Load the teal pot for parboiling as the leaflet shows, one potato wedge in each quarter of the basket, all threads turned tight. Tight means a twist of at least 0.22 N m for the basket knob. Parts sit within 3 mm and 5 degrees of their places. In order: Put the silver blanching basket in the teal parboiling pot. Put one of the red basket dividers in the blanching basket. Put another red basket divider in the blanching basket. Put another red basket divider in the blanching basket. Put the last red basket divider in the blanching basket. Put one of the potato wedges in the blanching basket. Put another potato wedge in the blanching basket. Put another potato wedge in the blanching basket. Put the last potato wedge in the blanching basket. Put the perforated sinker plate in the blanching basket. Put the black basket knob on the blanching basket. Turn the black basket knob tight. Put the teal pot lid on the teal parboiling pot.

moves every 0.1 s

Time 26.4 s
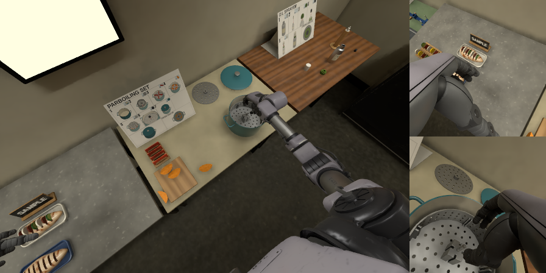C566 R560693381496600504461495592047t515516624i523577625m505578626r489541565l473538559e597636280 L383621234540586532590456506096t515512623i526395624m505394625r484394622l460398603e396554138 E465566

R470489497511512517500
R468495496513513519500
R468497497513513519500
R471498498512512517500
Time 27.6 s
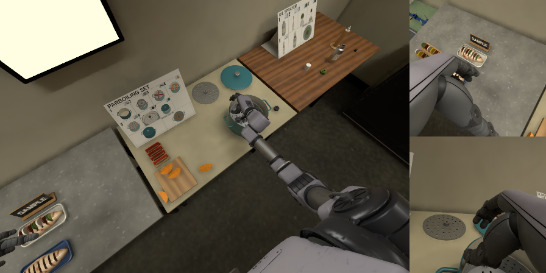C566 R537688380461584538500459591047t515516624i523577625m505578626r489541565l473538559e586646265 L382621234540586532590456506096t515512623i526395624m505394625r484394622l460398603e396554138 E465566

B499506513
B499514528
B498523543
B497529555
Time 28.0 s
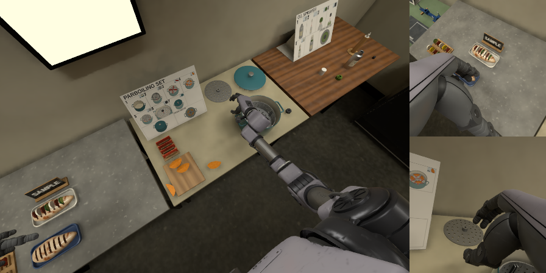C566 R533687382460584537497458591047t515516624i523577625m505578626r489541565l473538559e588646268 L383621231539586533589456508096t515512623i526395624m505394625r484394622l460398603e399554139 E465566

B496533563
B496537570
B495539574
B495539574
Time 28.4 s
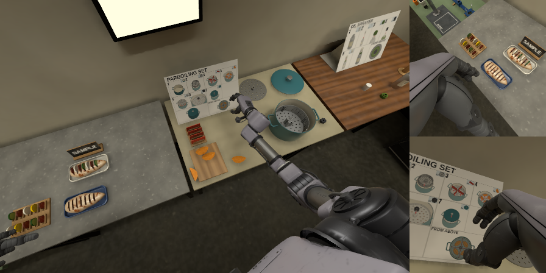C566 R533689379460584537497459591047t515516624i523577625m505578626r489541565l473538559e589647265 L383622228539586533589456508096t515512623i526395624m505394625r484394622l460398603e399556137 E465566

B495537571
B496533564
B497527553
B498522543
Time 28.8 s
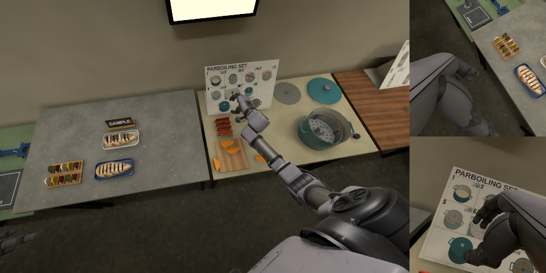C565 R533688382461584538498459591047t515516624i523577625m505578626r489541565l473538559e585647268 L380621234540586533590456507096t515512623i526395624m505394625r484394622l460398603e395555140 E465566

B499515529
B499507514
hold
hold
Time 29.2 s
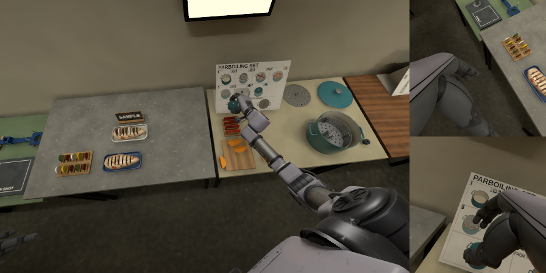C566 R537688376462584538500459591047t515516624i523577625m505578626r489541565l473538559e585647261 L382621230540586532590456505096t515512623i526395624m505394625r484394622l460398603e395555134 E465566

hold
hold
hold
R500503501497500496500m500499500
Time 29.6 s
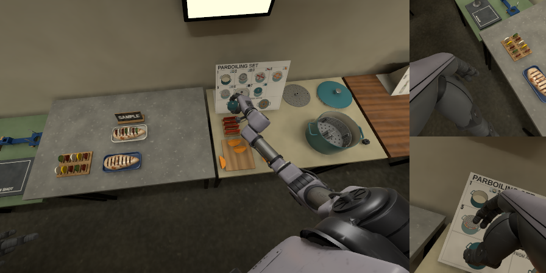C566 R544689378462584538500459591047t515516624i523577625m505578626r489541565l473538559e592646263 L389621233540586532590456506096t515512623i526395624m505394625r484394622l460398603e402554136 E465566

R499506501493500492500t500504500i500496500m500495500
R497509502489500489500t500507500i499493500m500492500
R497512502486501486500t500510500i499490500m500490500
R496514502484500484500t500511500i499489500m500490500
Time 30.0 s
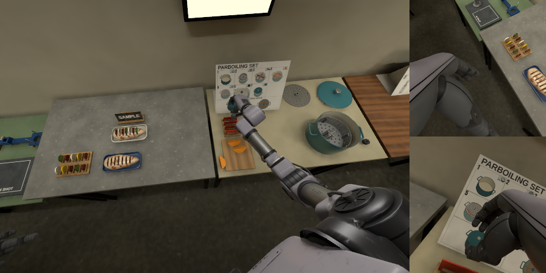C566 R544694378478595522494476597030t515524624i522569625m505569626r489541565l473538559e587647267 L389621233540586532590456506096t515512623i526395624m505394625r484394622l460398603e402554136 E465566

R497515502483500483500t500510500i500495500m500494500
R497519502484500484500t500503500i500495500m500494500
R497521502487500487500t500503500
R498520501493500492500m500498499
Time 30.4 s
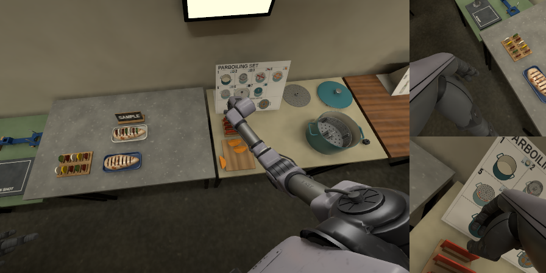C566 R543702378498600502491498600016t515531624i522562625m505561626r489541565l473538559e574645276 L389621233540586532590456506096t515512623i526395624m505394625r484394622l460398603e402554136 E465566

R500518500497500496500t501510498i500495499m500495498r500500498l500500498
R500511499t500501500i500499500m500501500r500499501l500499500
Rm500501500
Rm500502501l500500501
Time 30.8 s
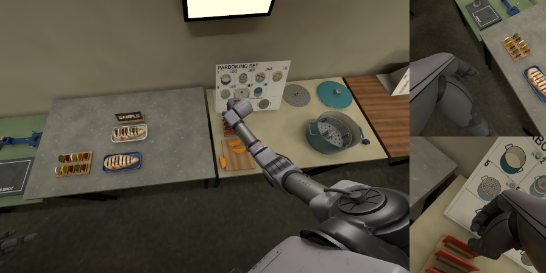C566 R544706378500600500491500600013t515533624i522561625m505561625r489540566l473537559e571645277 L389621233540586532590456506096t515512623i526395624m505394625r484394622l460398603e402554136 E465566

Ri500501500
R500501501
R500509500500499500500
R499516500500498500500
R499519499500498500500
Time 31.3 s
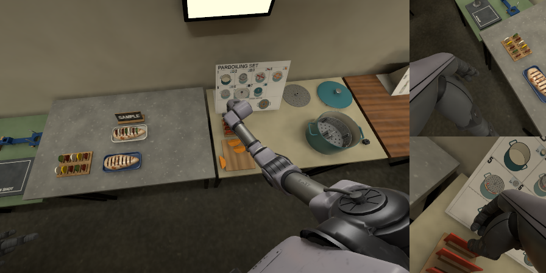C566 R543709378500600500490500600014t515532624i522561625m505561625r489540566l473538559e570644278 L389621233540586532590456506096t515512623i526395624m505394625r484394622l460398603e402554136 E465566

R499519500500498500500
R499517499
R499514499500499500500
R500512500
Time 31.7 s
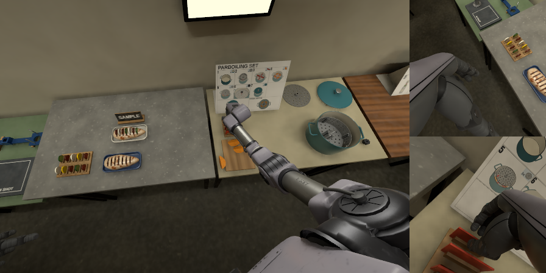C566 R543717378500600500488500599014t515532624i522561625m505561625r489540566l473538559e567644279 L389621233540586532590456506096t515512623i526395624m505394625r484394622l460398603e402554136 E465566

R500510501
R500506500
hold
hold
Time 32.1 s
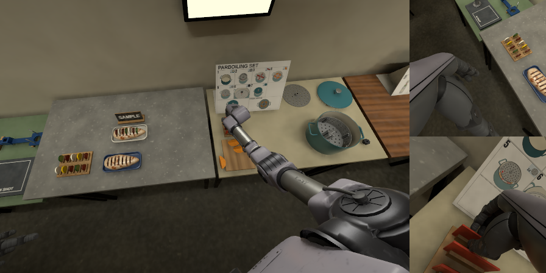C566 R543720378500600500488500599014t515532624i522561625m505561625r489540566l473538559e566643280 L389621233540586532590456506096t515512623i526395624m505394625r484394622l460398603e402554136 E465566

hold
Rt500501500i500499500m500498500
Rt500505500i500496500m500495500
Ri500495500m500495500
Rt500504500i500495500m500495500
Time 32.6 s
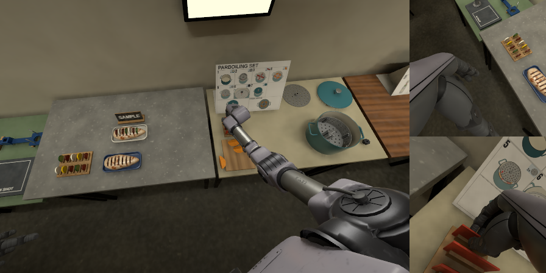C566 R543720378500600500488500599005t515537624i521557625m505557626r489540566l473538559e566643280 L389621233540586532590456506096t515512623i526395624m505394625r484394622l460398603e402554136 E465566

Rt500504500i500495500m500495500
Rt500504500i500495500m500495500
R500498500t500503500i500495500m500498500
R500490500t501505498i500498499m500497498r500501499
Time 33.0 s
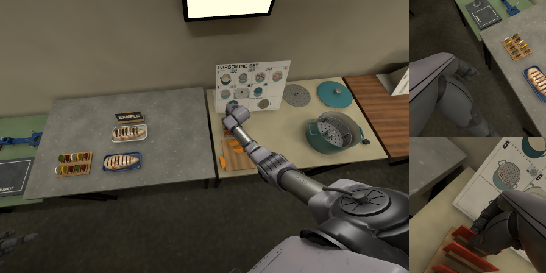C566 R543719378500600500488500599000t515538625i521553626m505553626r489540566l473538559e566643280 L389621233540586532590456506096t515512623i526395624m505394625r484394622l460398603e402554136 E465566

R500480500t501511496i500497498m500495497r500500497l500500498
R501469500t502515494i500495497m500493496
R501462500501500501500t501513495r500500497l500500497
R506459502506498505500t501513495i499492497r500500497
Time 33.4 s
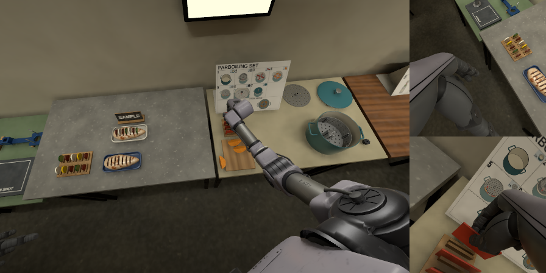C566 R543704378499600502487497599000t515540624i521554625m505553625r489540563l473538557e572645277 L389621233540586532590456506096t515512623i526395624m505394625r484394622l460398603e402554136 E465566

R511461503512496510500m500493497r500500497l500500498
R515467503517494513500r500500497l500500498
R516471503520493515500
R515475504519493515500r500501497l500501498
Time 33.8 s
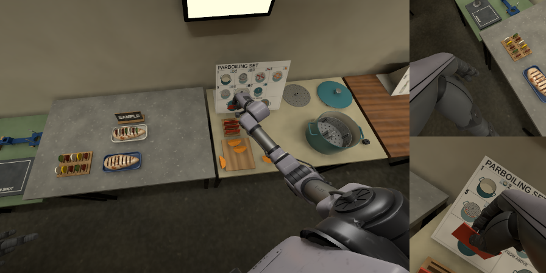C566 R549690380480594526482470594000t515540624i521554625m505552625r489540559l473538554e590645270 L389621233540586532590456506096t515512623i526395624m505394625r484394622l460398603e402554136 E465566

R514478504517494514500
R511483503514495512500r500501498l500501498
R508489502510497509500
R504495501
